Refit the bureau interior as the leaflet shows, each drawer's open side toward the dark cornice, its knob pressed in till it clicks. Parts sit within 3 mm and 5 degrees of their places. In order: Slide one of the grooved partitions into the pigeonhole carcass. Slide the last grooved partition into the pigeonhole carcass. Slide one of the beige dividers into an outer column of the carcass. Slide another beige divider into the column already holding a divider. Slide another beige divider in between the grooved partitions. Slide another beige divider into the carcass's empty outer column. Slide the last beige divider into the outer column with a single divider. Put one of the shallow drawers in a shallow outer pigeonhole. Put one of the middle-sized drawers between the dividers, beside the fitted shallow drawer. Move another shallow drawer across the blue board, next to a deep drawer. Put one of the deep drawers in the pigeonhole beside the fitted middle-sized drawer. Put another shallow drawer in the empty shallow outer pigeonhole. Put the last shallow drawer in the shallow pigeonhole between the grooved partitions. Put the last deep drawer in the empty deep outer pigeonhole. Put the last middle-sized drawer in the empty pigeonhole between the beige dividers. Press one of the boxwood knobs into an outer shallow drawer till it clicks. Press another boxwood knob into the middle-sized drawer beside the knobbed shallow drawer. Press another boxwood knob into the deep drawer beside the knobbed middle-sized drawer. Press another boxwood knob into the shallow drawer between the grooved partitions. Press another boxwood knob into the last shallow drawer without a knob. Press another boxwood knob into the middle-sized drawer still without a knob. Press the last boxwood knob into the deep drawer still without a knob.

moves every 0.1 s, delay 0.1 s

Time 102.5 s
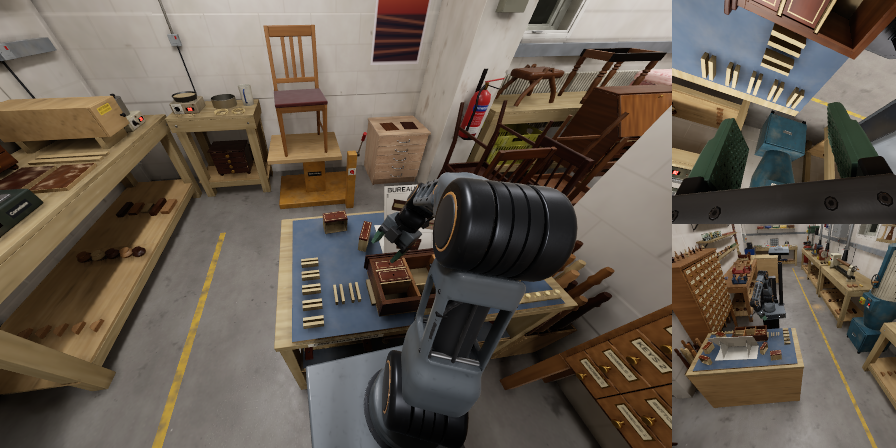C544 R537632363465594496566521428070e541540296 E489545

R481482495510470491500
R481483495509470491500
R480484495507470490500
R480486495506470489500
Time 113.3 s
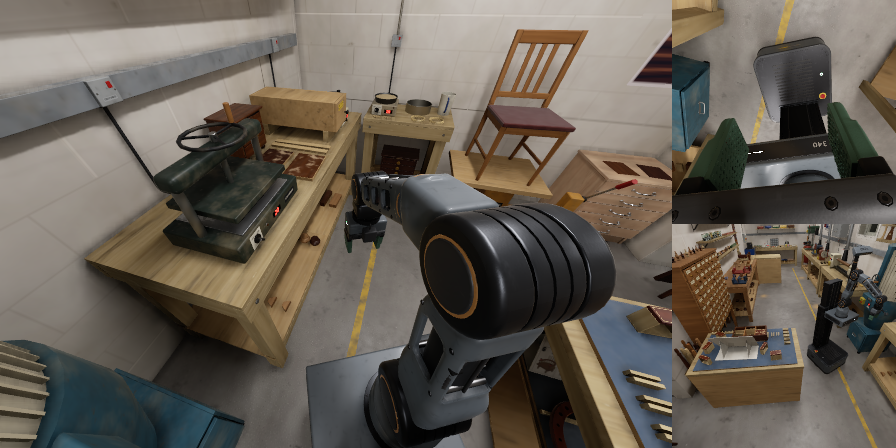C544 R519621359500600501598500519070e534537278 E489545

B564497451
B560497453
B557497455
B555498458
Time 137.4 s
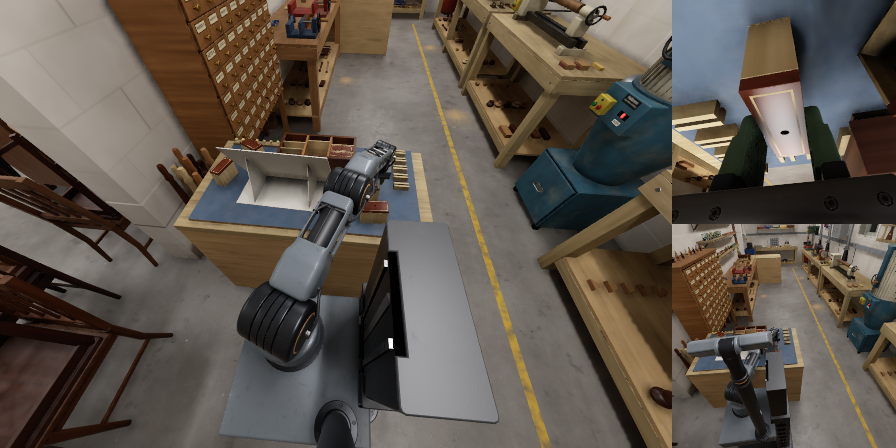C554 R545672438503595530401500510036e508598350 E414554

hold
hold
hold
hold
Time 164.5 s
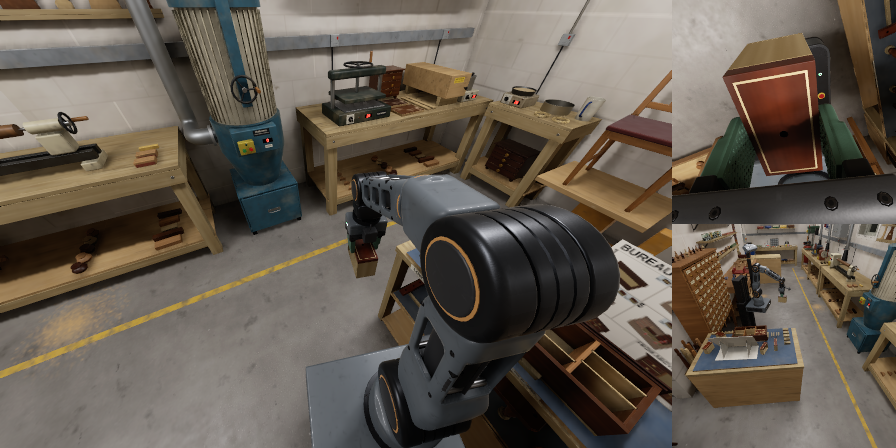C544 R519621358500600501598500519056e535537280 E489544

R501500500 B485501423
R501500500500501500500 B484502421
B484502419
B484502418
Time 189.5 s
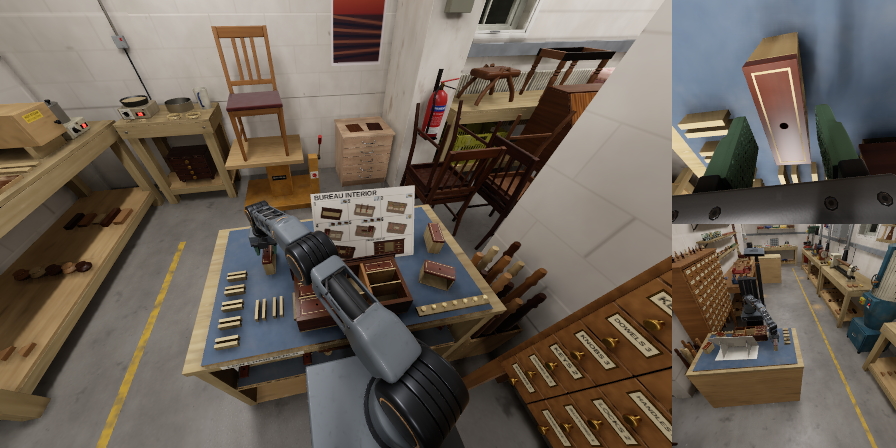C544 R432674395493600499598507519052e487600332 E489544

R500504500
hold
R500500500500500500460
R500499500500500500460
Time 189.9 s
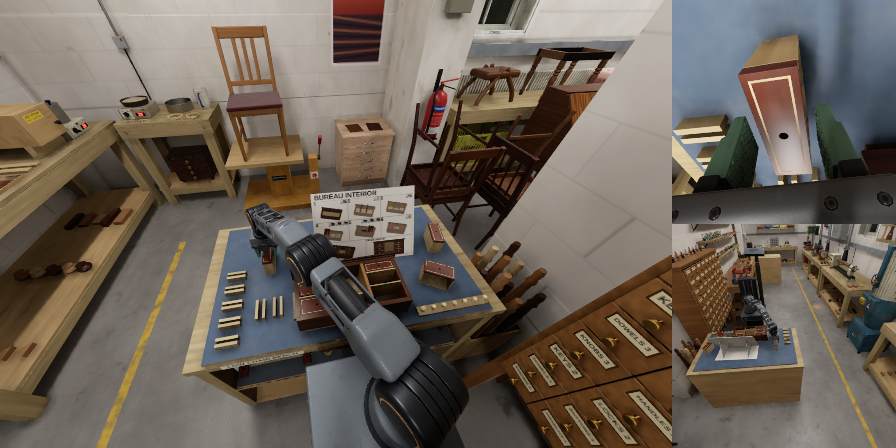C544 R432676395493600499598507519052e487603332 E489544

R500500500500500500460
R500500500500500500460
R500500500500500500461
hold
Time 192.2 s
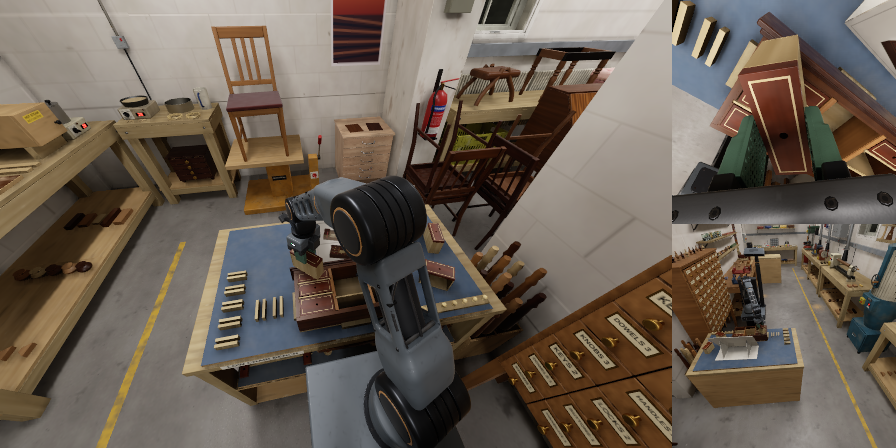C544 R478645366497600496550505587036e514549309 E489544

R548498471499474500500
R547498471499474500500
R547499471499475500500
R544502472499476499500
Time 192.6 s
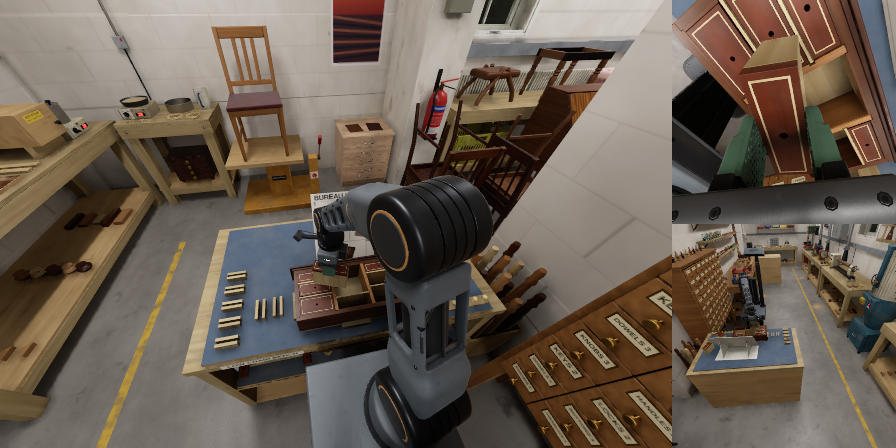C544 R499644354499600494513506599036e524541297 E489544

R540506474499478499500
R531512481499483500500
R520516488499489500500
R509511495499494499500
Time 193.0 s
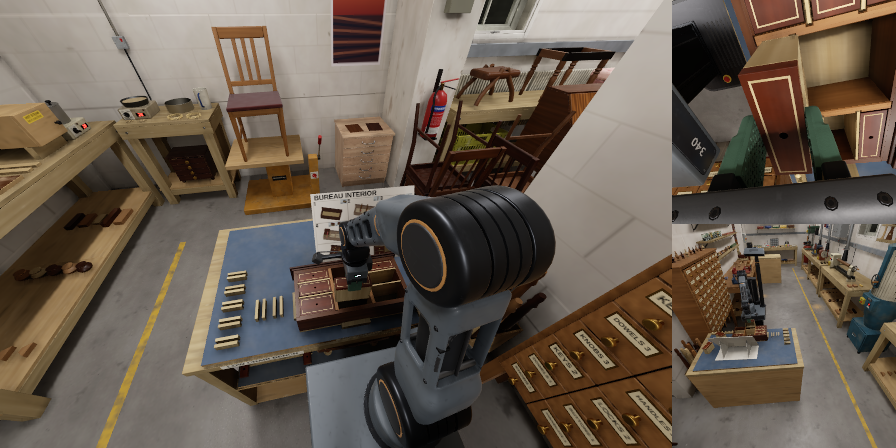C544 R514648344501600493485507599036e530538289 E489544

R503504498
R500500500500500500500
R500500500
hold
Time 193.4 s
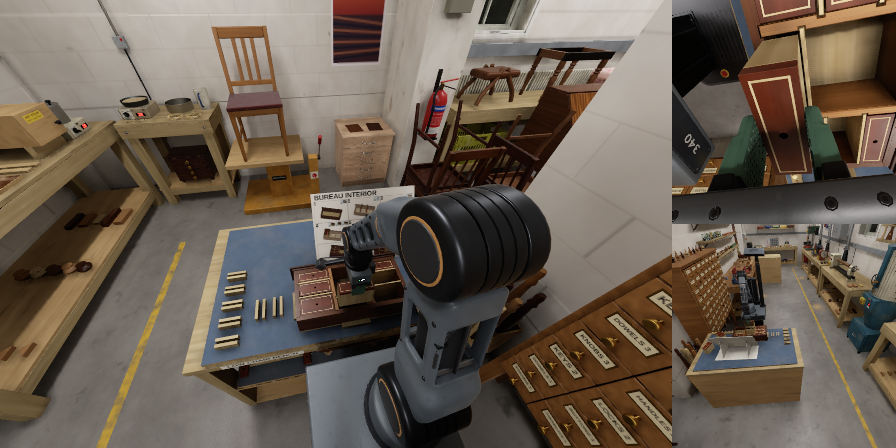C544 R515650343502600493482507598036e531538290 E489544

R500504500
R499509501
R499512501
R500514500
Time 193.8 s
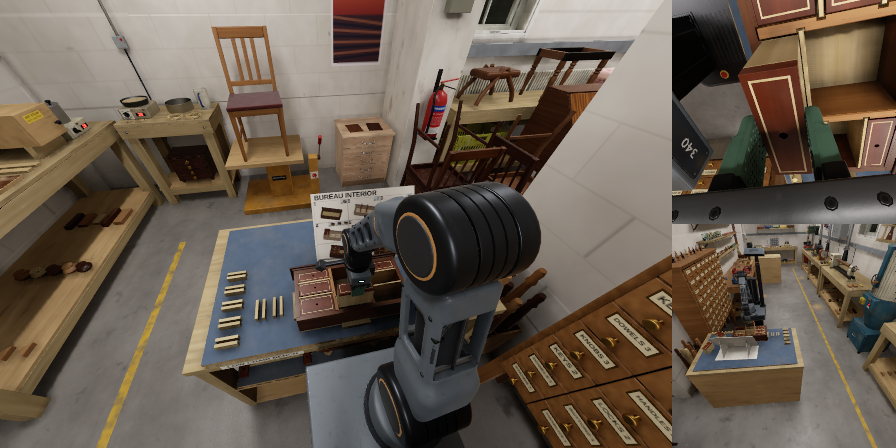C544 R515653343502600493482508598036e530539292 E489544

R501520499
R500526500
R500529500
R500528500
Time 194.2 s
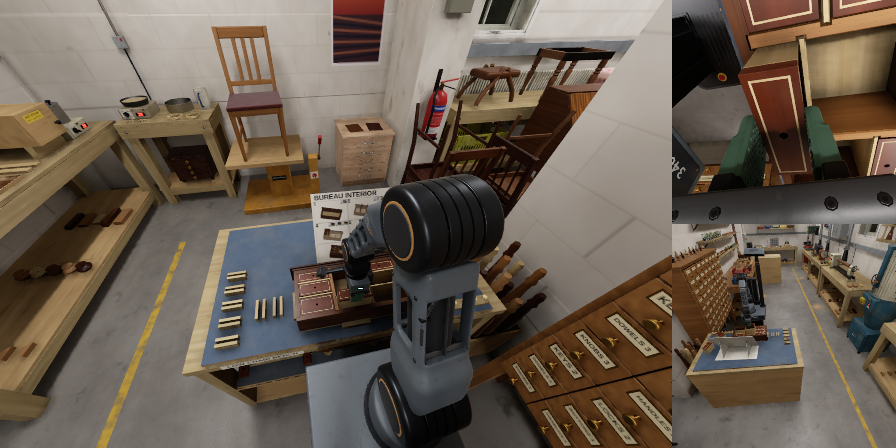C544 R515662343502600493482508598036e528542299 E489544

R500522500
R500514500
R500507500
hold
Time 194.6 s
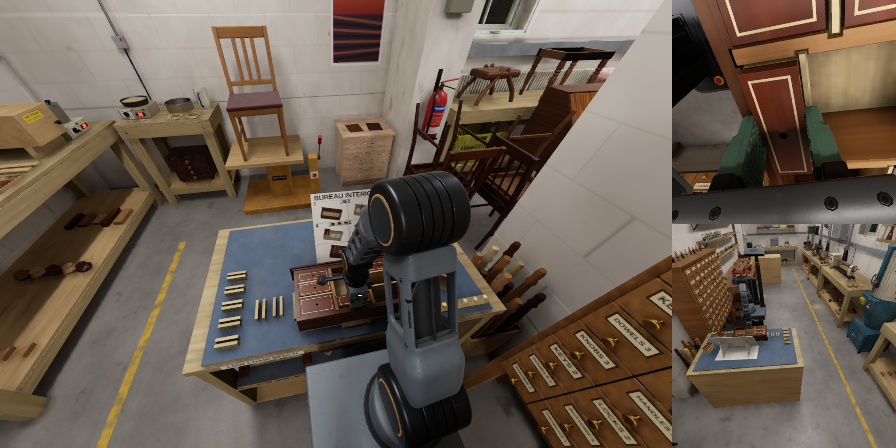C544 R515671343502600493482507598036e526546308 E489544

hold
hold
R500500500500500500514
R500500500500500500506
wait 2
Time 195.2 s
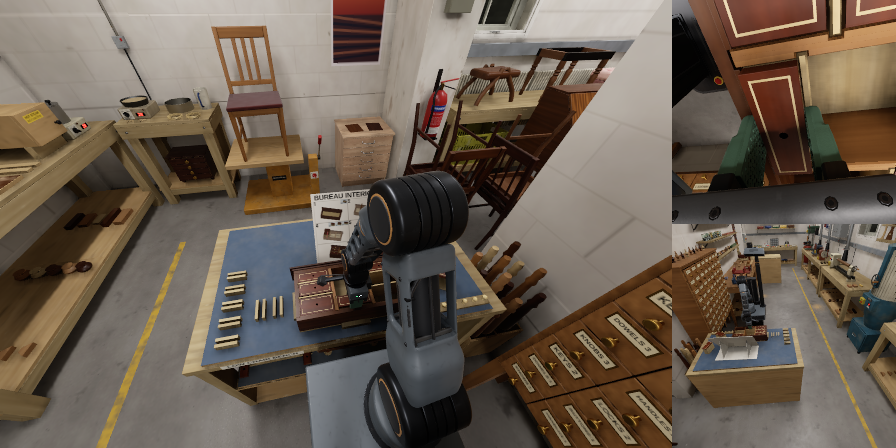C544 R515671343502600493482507598036e525546309 E489544

hold
hold
R503492501
R508479503500501500500
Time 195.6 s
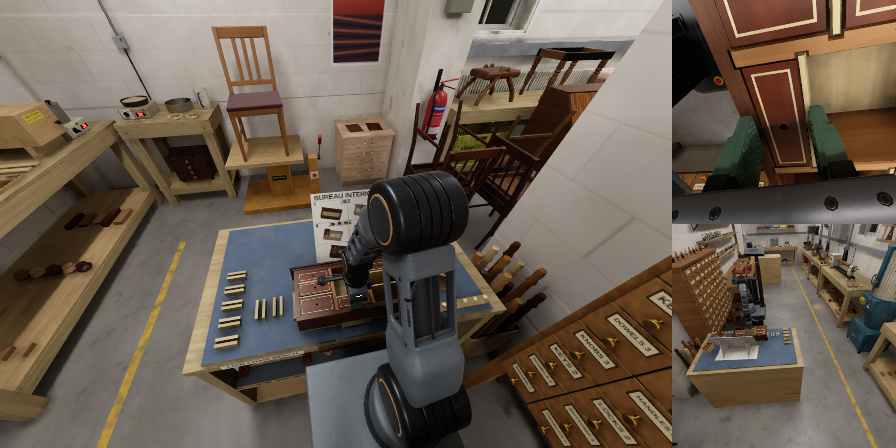C544 R516670343502600493482507598042e526545308 E489544

R520474507501504500533
R536481512501507500500
R547490517501508500500
R552495519501509499500
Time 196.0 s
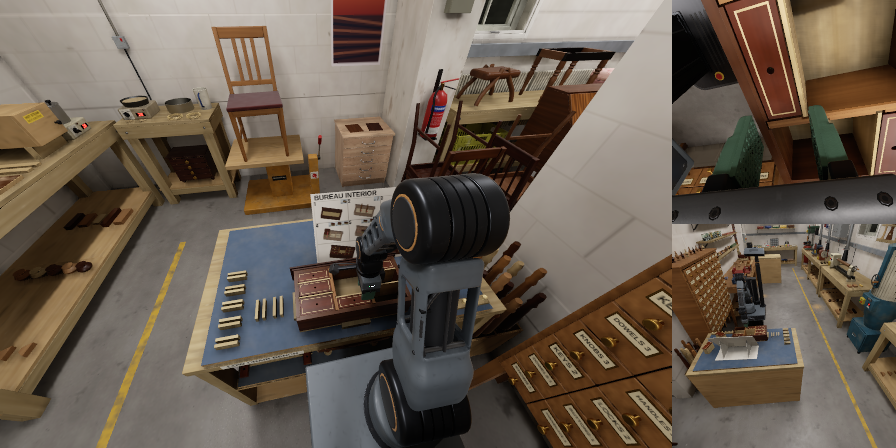C544 R527662347501600494489506599042e531542302 E489544

R552498519501510499500
R552499519502509499500
R553499519502509499500
R553499519501509499500
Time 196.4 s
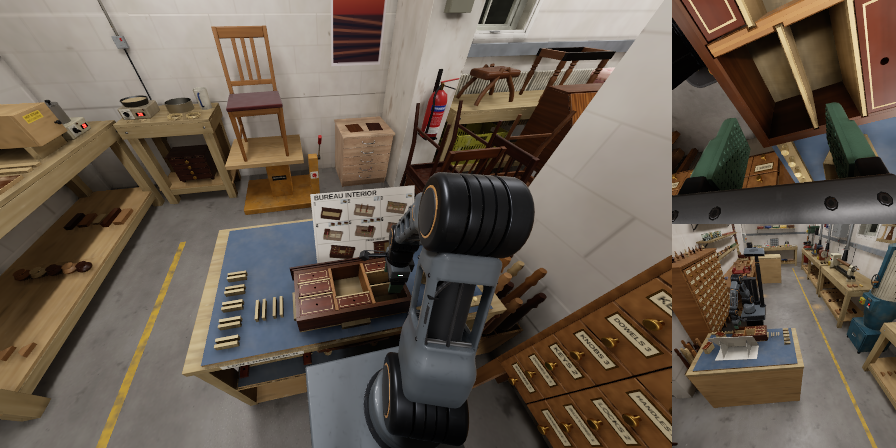C544 R553661357500600496505504600075e542544306 E489544

R553500519501509499500
R553500519501509499500
R553499519502510499500
R553499520502510499500
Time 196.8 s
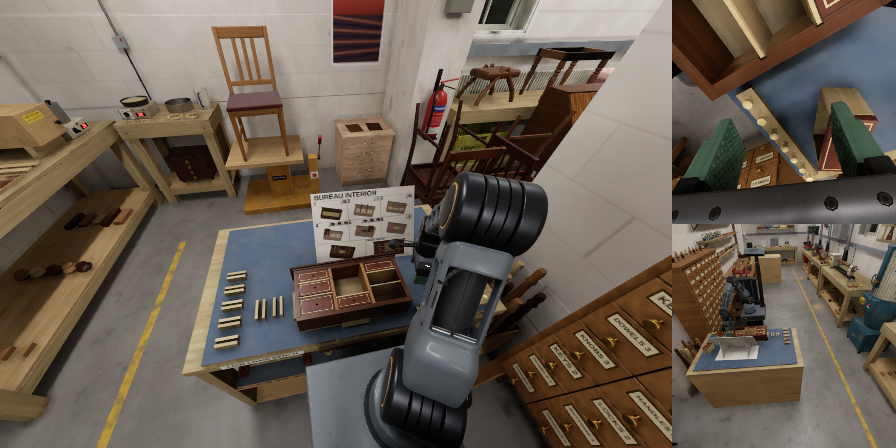C544 R573660364500600498517502599075e550548310 E489544

R552501519501509500500
R550505518501508500500
R542510516501507499500
R529516511501506499500
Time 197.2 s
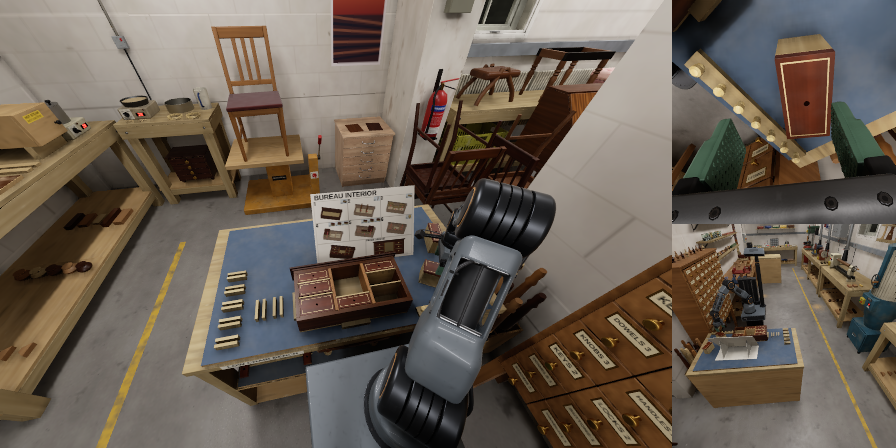C544 R595661371500600499530501596075e561554315 E489544

R516516507
R507509503
hold
hold
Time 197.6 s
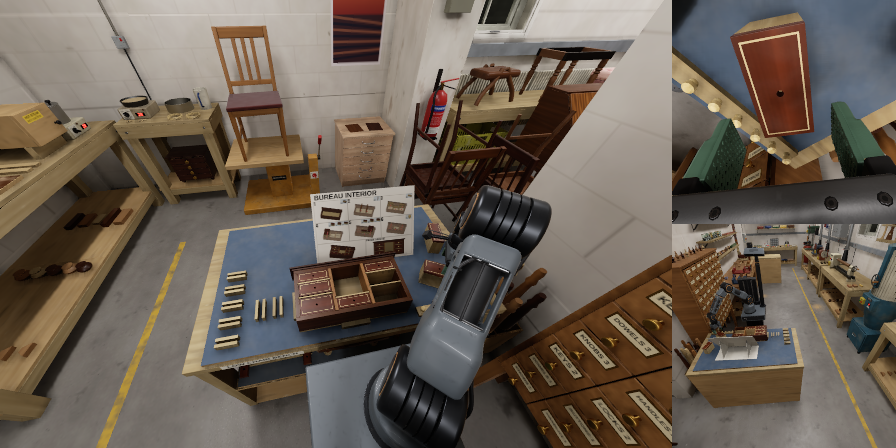C544 R601666374501600500533500594075e566560319 E489544

R494510502500501500500
R489520504
R490522503
R495519501
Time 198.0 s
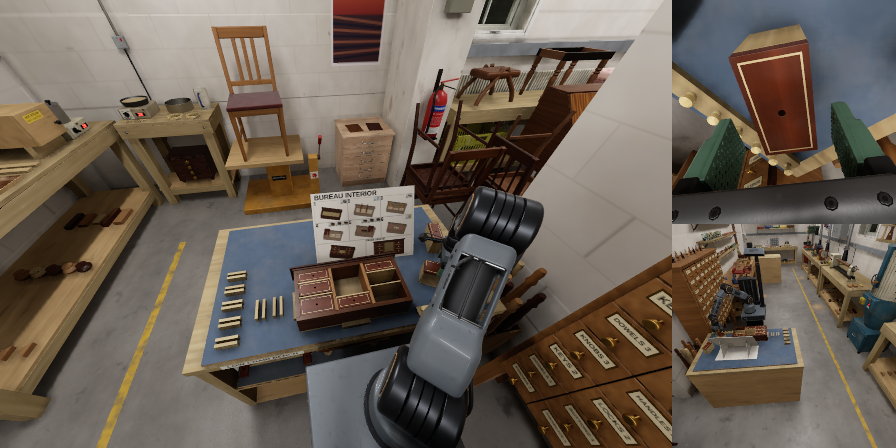C544 R598672375501600500534500594075e566562321 E489544

R498511500
hold
hold
R500500500500501500460
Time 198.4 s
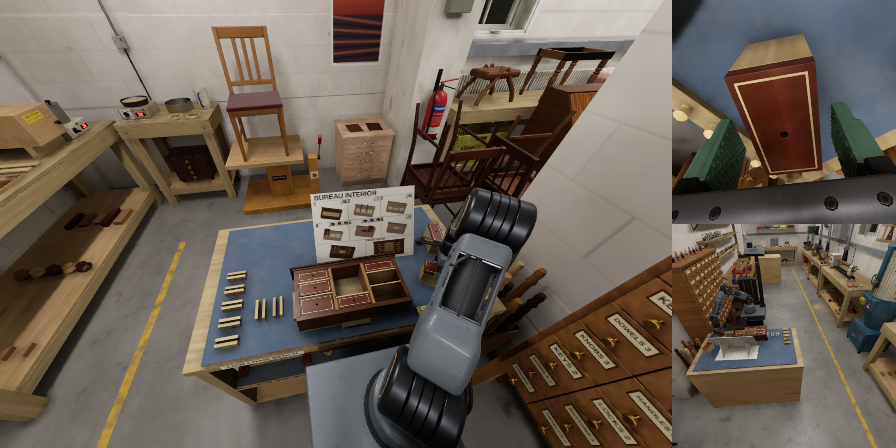C544 R597676375501600500534500594075e567565324 E489544

R501500500500501500460
R500500500500500500460
hold
hold
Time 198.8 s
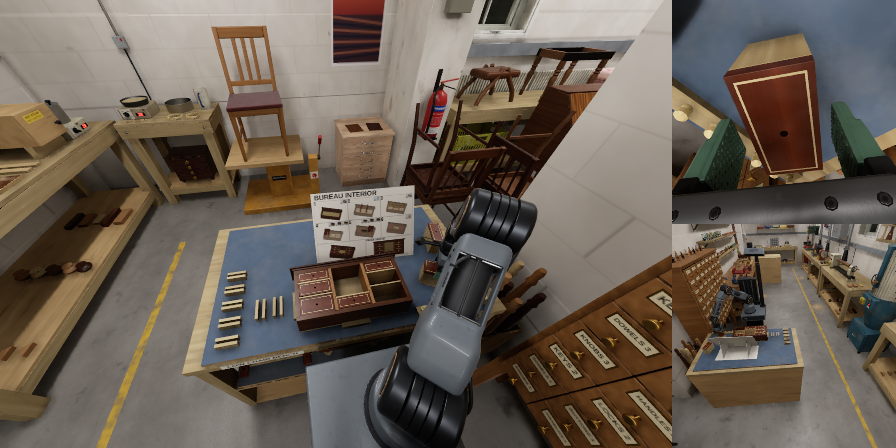C544 R597676375501600500535500594074e567565324 E489544

R500500500500500500460
R500500500500500500460
R500500500500500500490
R500500500500500500490
R500500500500500500490
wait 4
R499485500500502500500
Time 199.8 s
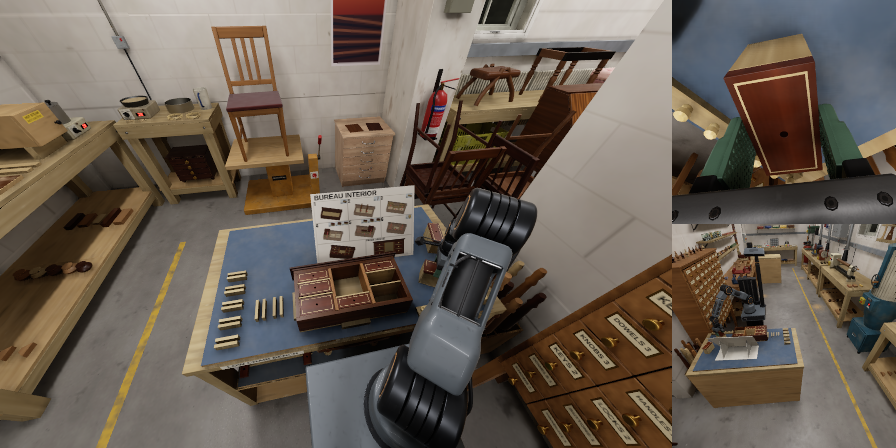C544 R597676375501600500535500594056e567565324 E489544

R496469498500505500500
R490460495500515500500
R483460492500524500500
R479466491500530500500
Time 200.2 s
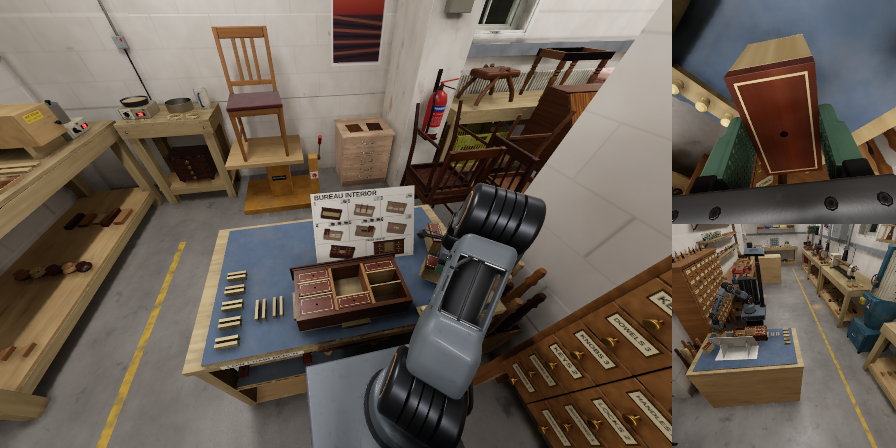C544 R595665374501600500545500589056e563558319 E489544

R478475490500532500500
R478482490500532500500
R477486489500532501500
R477489489500533501500
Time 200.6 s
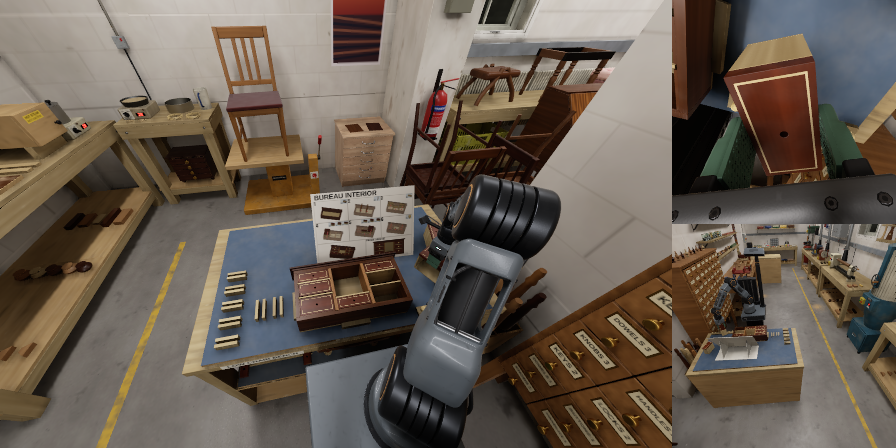C544 R586653370501600501580499560056e555549310 E489544

R477491490500533500500
R477493490500533500500
R478494489500533501500
R478495489500532501500
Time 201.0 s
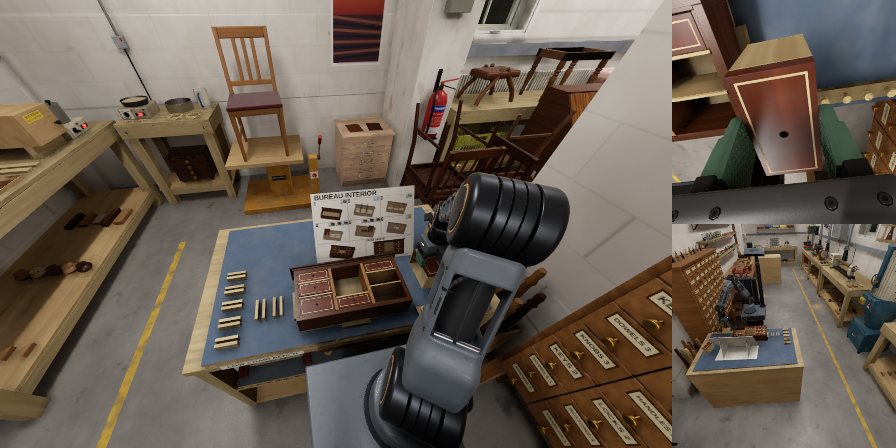C544 R576649365501600501599499514056e550544304 E489544

R478496490500532500500
R477496490500533500500
R478496490500533501500
R478496490500532501500
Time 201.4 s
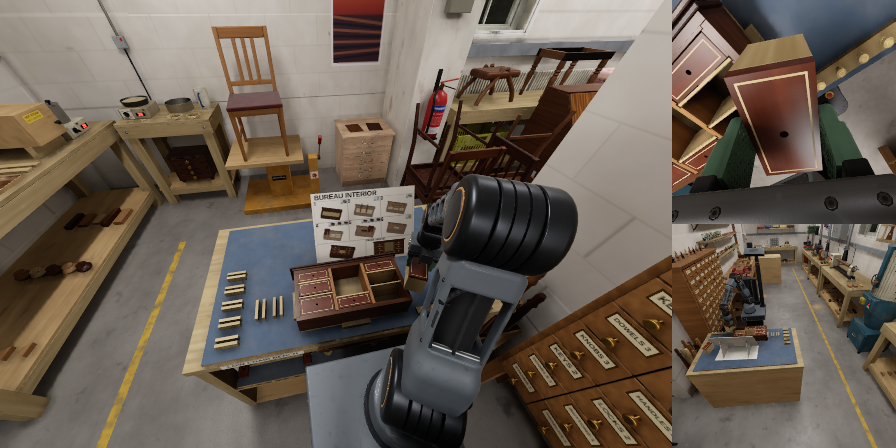C544 R566647361501600501594500465056e545541299 E489544

R478497490500532500500
R477498489500533500500
R478499489500533501500
R478500490500533501500
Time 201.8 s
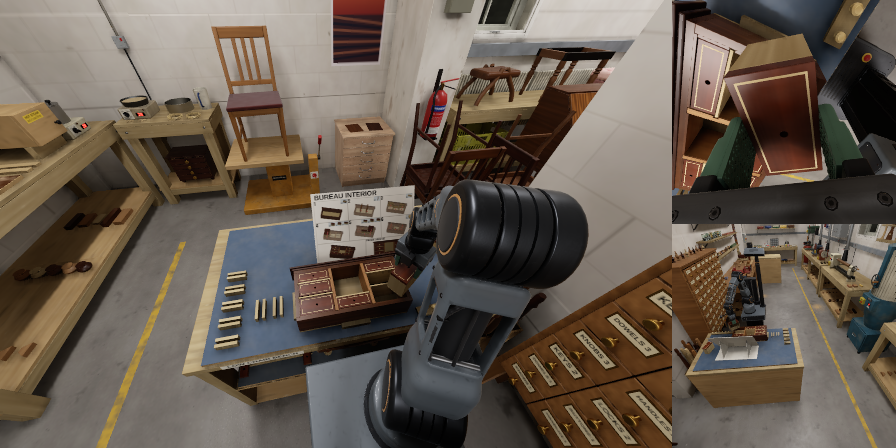C544 R556646356501600501566501425056e541539293 E489544

R478503491500532500500
R483509492500525500500
R488512494500518501500
R494508497500510501500
